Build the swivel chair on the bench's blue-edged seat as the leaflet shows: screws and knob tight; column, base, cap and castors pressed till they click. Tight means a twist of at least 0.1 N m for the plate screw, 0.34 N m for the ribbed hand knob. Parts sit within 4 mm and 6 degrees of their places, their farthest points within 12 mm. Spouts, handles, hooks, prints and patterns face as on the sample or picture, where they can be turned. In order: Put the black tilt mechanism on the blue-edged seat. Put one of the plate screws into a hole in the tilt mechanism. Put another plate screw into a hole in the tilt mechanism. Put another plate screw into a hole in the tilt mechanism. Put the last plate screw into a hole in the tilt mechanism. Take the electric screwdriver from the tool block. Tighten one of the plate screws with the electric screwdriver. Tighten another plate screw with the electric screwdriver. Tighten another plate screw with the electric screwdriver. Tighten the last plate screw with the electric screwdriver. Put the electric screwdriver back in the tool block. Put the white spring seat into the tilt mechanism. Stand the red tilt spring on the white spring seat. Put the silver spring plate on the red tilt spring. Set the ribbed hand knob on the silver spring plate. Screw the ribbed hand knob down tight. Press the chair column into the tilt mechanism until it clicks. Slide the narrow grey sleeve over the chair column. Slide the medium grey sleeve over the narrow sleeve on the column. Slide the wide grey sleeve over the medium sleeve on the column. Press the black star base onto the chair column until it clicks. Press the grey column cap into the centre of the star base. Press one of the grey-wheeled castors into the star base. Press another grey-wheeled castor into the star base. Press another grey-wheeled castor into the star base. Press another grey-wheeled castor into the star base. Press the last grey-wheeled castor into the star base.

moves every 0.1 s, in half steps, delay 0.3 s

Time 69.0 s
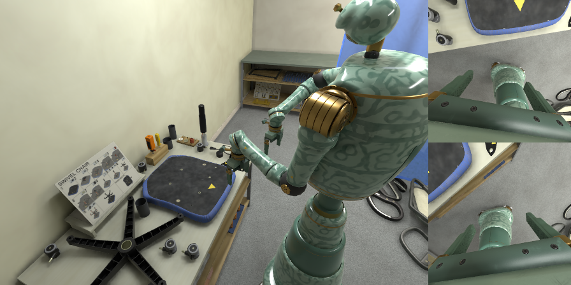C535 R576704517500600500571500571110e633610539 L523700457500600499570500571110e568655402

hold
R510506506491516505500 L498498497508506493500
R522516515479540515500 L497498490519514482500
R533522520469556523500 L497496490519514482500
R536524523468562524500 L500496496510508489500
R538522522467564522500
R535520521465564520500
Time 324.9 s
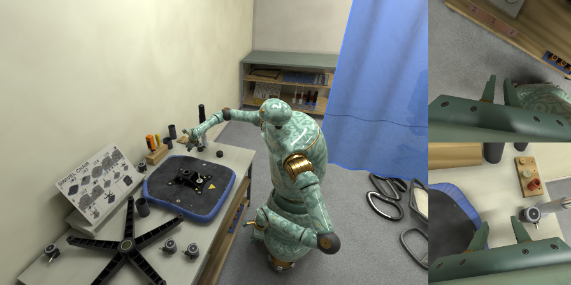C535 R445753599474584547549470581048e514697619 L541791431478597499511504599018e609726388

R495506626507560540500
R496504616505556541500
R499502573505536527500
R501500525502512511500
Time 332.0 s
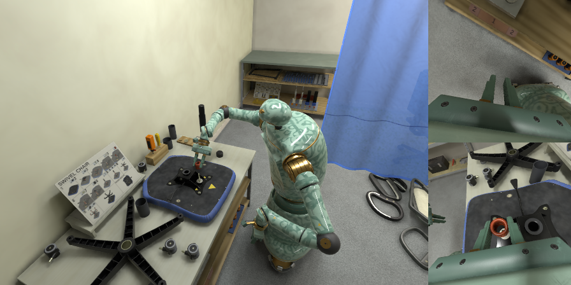C535 R466727511472570435408500539032e510690614 L541791431478597499511504599018e609727388

R501582497
R500574500
R502564499
R502552499
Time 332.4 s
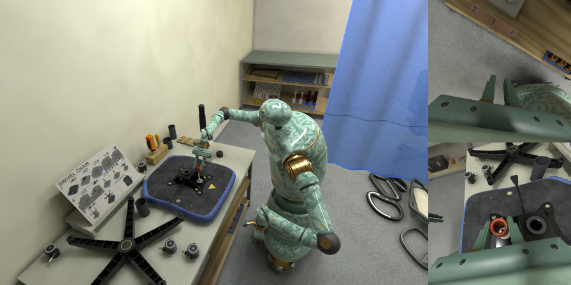C535 R466734511472570435408500539032e510694614 L541791431478597499511504599018e609727388

R501538502
R501528502
R501516502
R501508502
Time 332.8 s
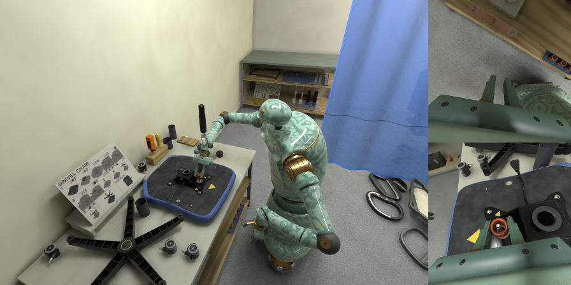C535 R466749510472570434408500539032e511702613 L541791431478597499511504599018e609727388

hold
hold
R500498500500500500500
hold
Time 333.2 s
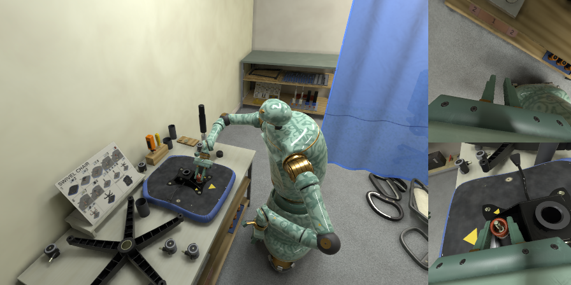C535 R466752510472570434408500539032e511704612 L541791431478597499511504599018e609727388

hold
hold
R501500502500500500511
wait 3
R502490503
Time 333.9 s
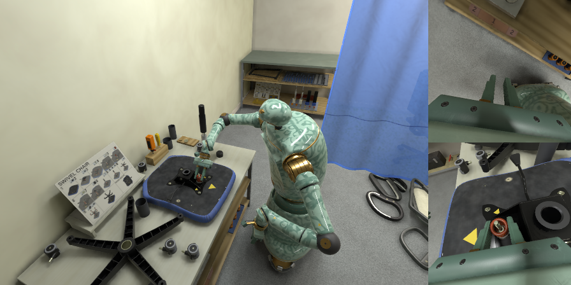C535 R466752510472570434408500539043e511704612 L541791431478597499511504599018e609727388

R506468515502500499500
R509446532502504499500
R509430555500512500500
R498436580500524500500
R480468604500540500500
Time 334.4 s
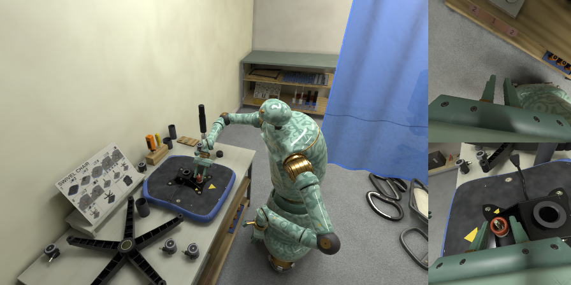C535 R467750512472570435408500539043e512702614 L541791431478597499511504599018e609727388

R466500620500554500507
R460516625500560500500
R458520626500560500500
R458520626500560500500
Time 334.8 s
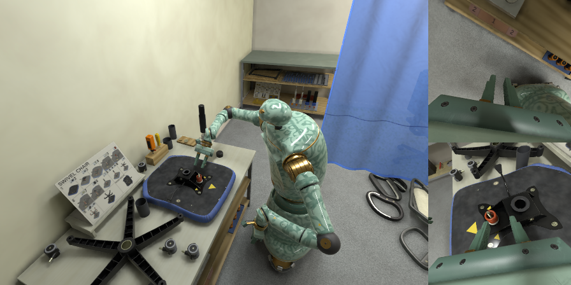C535 R466738528461570441416500555043e519696626 L541791431478597499511504599018e609726388

R459522628500562500500e538498529
R462520629500562500500e528496521
R462520629500562500500e523500516
R462522629500562500500e515504510
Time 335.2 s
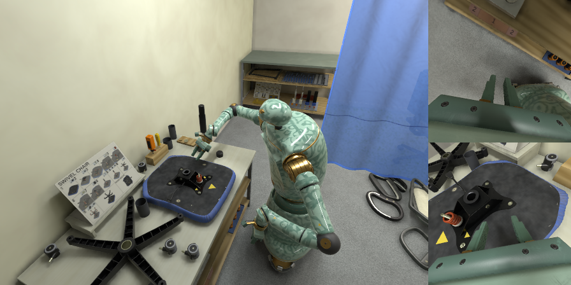C535 R456742554440570463448500585050e530697635 L541791431478597499511504599018e609727388

R464520628500560500500e507502505
R468522628502560499500
R468520628502562499500
R468520628500562500500
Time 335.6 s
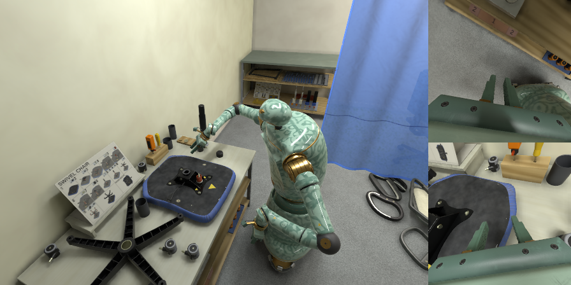C535 R448747582429570493490501600050e535697639 L541791431478597499511504599018e609727388

R471520628500562500500
R472522626500560500500
R472520623500560500500e465508472
R473520625500562500500e455508464
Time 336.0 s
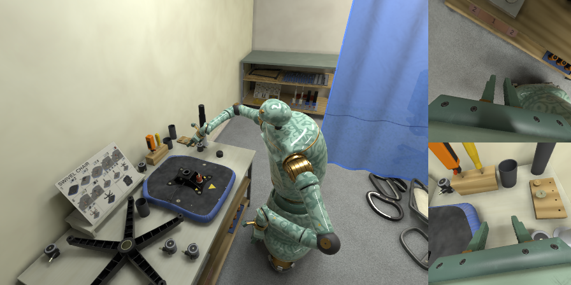C535 R440751609433571524535501594050e534698638 L541791431478597499511504599018e609727388

R478516605500552500500
R489510557502528499500
hold
hold
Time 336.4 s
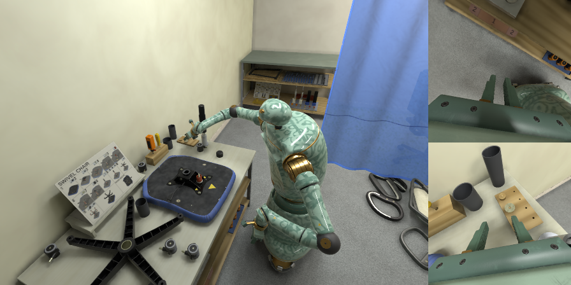C535 R434755636450571550572501569050e528700633 L541791431478597499511504599018e609726388

R501500497500500500500
R496512505
R486540520
R480560530
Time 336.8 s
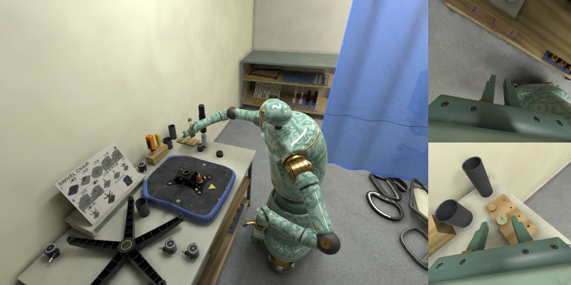C535 R433757643457570557580500560050e525701630 L541791431478597499511504599018e609727388

R483556526
R486542520
R490532515
R494522510
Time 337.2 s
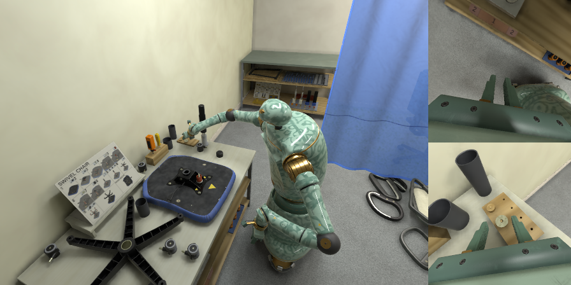C535 R430764647458571557580500560050e522705627 L541791431478597499511504599018e609727388

hold
R501500502
R500498500500500500497
R500500500
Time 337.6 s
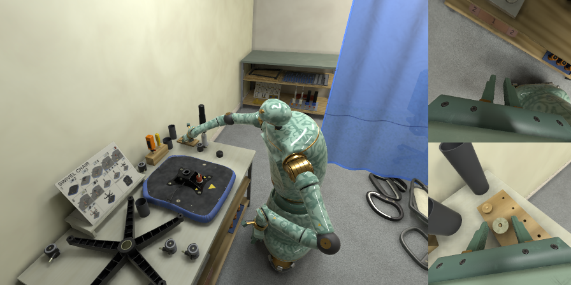C535 R428772650458571557580500560050e520709622 L541791431478597499511504599018e609727388

hold
hold
hold
R502498499500500500497
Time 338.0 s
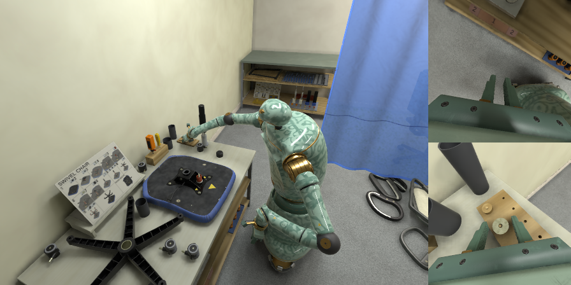C535 R428772651458571557580500560050e519709622 L541791431478597499511504599018e609727388

hold
R501498502500500500497
hold
R500498500500500500497
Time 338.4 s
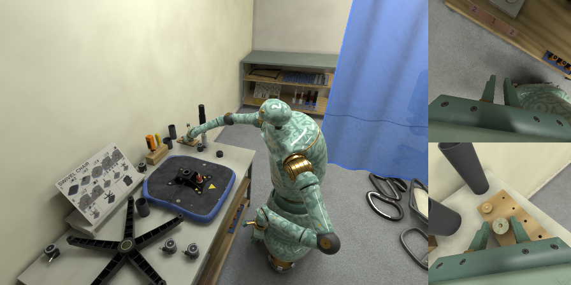C535 R428772650458571557580500560045e519709622 L541791431478597499511504599018e609727388

hold
R502498499500500500497
hold
R501500502500500500497
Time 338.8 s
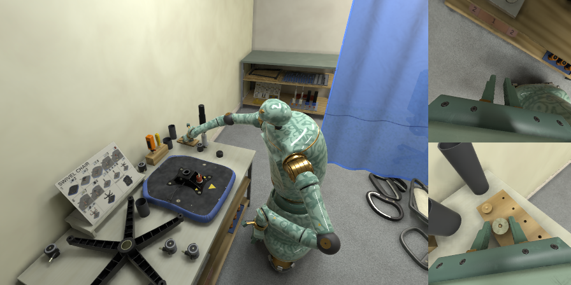C535 R428772651458571557580500560039e519709622 L541791431478597499511504599018e609727388

hold
R500500500500500500497
hold
hold
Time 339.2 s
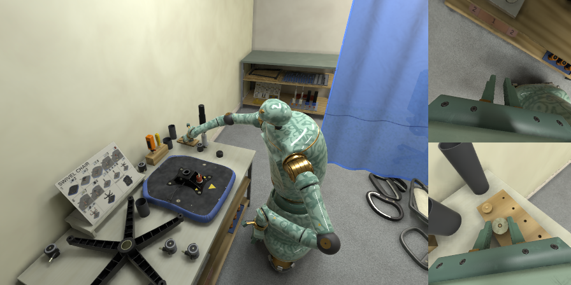C535 R428772651458571557580500560033e519709622 L541791431478597499511504599018e609727388

R502498499
R502486499
R501470502
R501446502
R500432500e509466520
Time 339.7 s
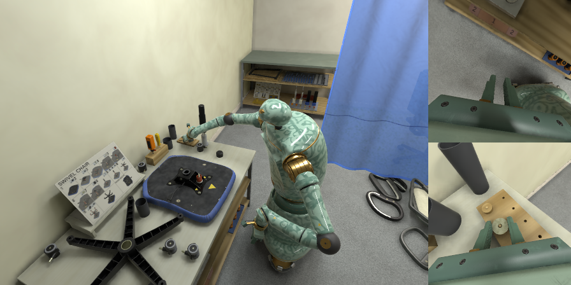C535 R428772650458571557580500560032e519709622 L541791431478597499511504599018e609727388

R502448499
R500476500
hold
hold
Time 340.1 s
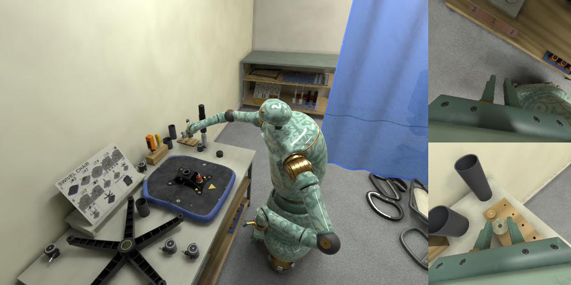C535 R428761651457571557580500560032e521704626 L541791431478597499511504599018e609727388

R513488446501476502500
R523476394501454502500
R531470371500444500500
R527472368500442500500e539478535
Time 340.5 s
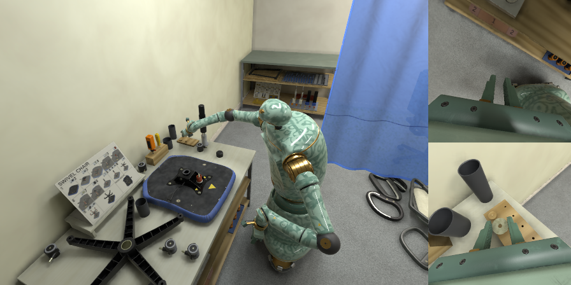C535 R428760650457571556579500561032e521703626 L541791431478597499511504599018e609727388

R529474367500442500500
R531472366499444498500
R532472365499442498500
R532472365500442500500
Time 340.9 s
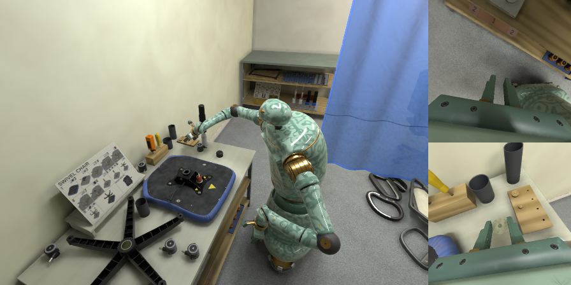C535 R434754623437570534548500588032e531699635 L541791431478597499511504599018e609727388

R532474365498442501500
R534472364498442501500e490488494
R536472363500442500500e482488490
R536470363500442500500
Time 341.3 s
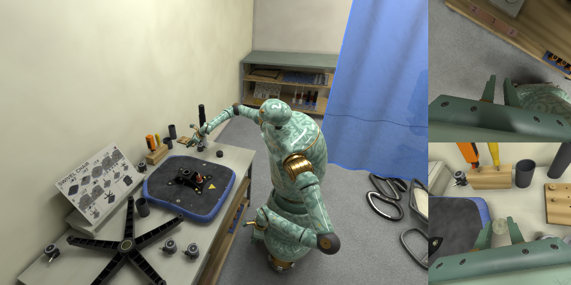C535 R441748594429570507509500600032e534698638 L541791431478597499511504599018e609727388

R537472365499442498500
R539472366500442500500
R540472367498442501500
R540470367498442501500
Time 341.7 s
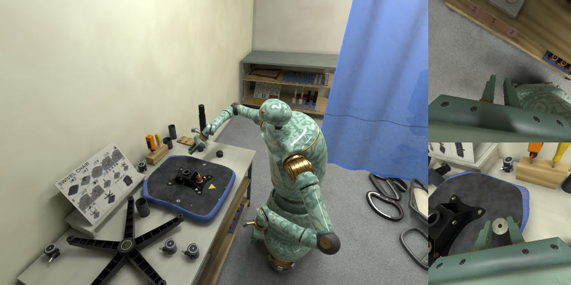C535 R449742566433571477468500595032e531696636 L541791431478597499511504599018e609727388

R540470367500442500500e449488453
R541472369500442500500e446486444
R544472370500442500500
R541472381500448500500
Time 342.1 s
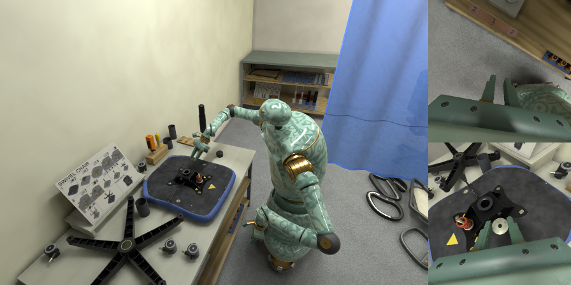C535 R457737538448570452432500573032e523696629 L541791431478597499511504599018e609727388

R527480424497468499500
R510490473497488499500
R503498501
hold
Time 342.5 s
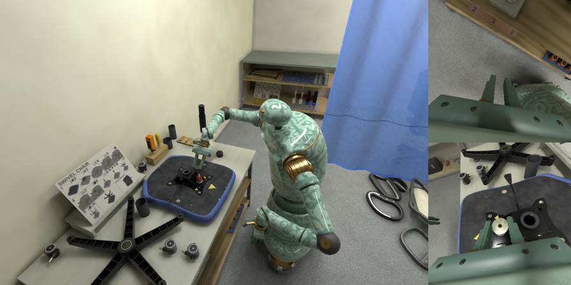C535 R466731512470571436409500542032e512694616 L541791431478597499511504599018e609727388

hold
hold
hold
R499500503
